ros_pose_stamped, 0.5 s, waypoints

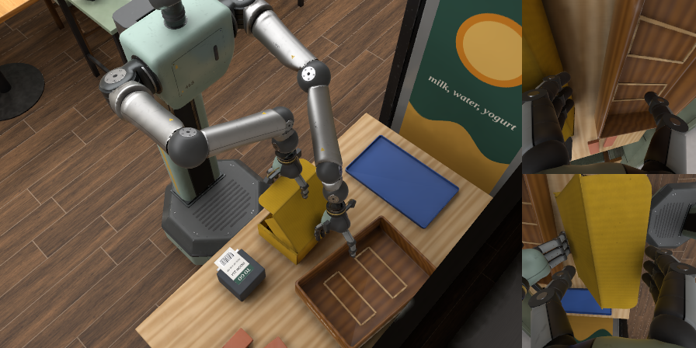R 510 -3 233, 8 0 -100, -100 -5 -8, 103, tips 0 -61 145, 23 60 147, 0 60 147, -23 60 147. L 721 -3 99, 27 -17 -95, 96 0 27, 110, tips 0 65 145, 23 -63 147, 0 -63 147, -23 -63 147. Base. Camera 1070 -594 1646, -40 34 -85, 71 70 -5
right_pose: {position: {x: 0.5100, y: -0.0030, z: 0.2332}, orientation: {x: -0.723, y: 0.690, z: -0.029, w: 0.027}}
right_gripper: {position: 0.1033}
right_thumb: {thumb_x: 0.0000, thumb_y: -0.0610, thumb_z: 0.1450}
right_index: {index_x: 0.0230, index_y: 0.0596, index_z: 0.1471}
right_middle: {middle_x: 0.0000, middle_y: 0.0599, middle_z: 0.1468}
right_ring: {ring_x: -0.0230, ring_y: 0.0599, ring_z: 0.1469}
left_pose: {position: {x: 0.7207, y: -0.0028, z: 0.0989}, orientation: {x: 0.705, y: 0.691, z: 0.036, w: 0.157}}
left_gripper: {position: 0.1097}
left_thumb: {thumb_x: 0.0000, thumb_y: 0.0647, thumb_z: 0.1452}
left_index: {index_x: 0.0230, index_y: -0.0629, index_z: 0.1467}
left_middle: {middle_x: 0.0000, middle_y: -0.0627, middle_z: 0.1468}
left_ring: {ring_x: -0.0230, ring_y: -0.0634, ring_z: 0.1465}
base: {forward: 0.0000, left: 0.0000, turn_left: 0.000}

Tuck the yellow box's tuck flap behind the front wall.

right_pose: {position: {x: 0.5110, y: -0.0011, z: 0.2318}, orientation: {x: -0.720, y: 0.693, z: -0.029, w: 0.027}}
right_gripper: {position: 0.1042}
right_thumb: {thumb_x: 0.0000, thumb_y: -0.0617, thumb_z: 0.1449}
right_index: {index_x: 0.0230, index_y: 0.0600, index_z: 0.1471}
right_middle: {middle_x: 0.0000, middle_y: 0.0600, middle_z: 0.1467}
right_ring: {ring_x: -0.0230, ring_y: 0.0601, ring_z: 0.1468}
left_pose: {position: {x: 0.7207, y: -0.0029, z: 0.0988}, orientation: {x: 0.705, y: 0.691, z: 0.036, w: 0.157}}
left_gripper: {position: 0.1104}
left_thumb: {thumb_x: 0.0000, thumb_y: 0.0643, thumb_z: 0.1451}
left_index: {index_x: 0.0230, index_y: -0.0636, index_z: 0.1466}
left_middle: {middle_x: 0.0000, middle_y: -0.0630, middle_z: 0.1470}
left_ring: {ring_x: -0.0230, ring_y: -0.0630, ring_z: 0.1466}
base: {forward: -0.0001, left: 0.0000, turn_left: 0.000}
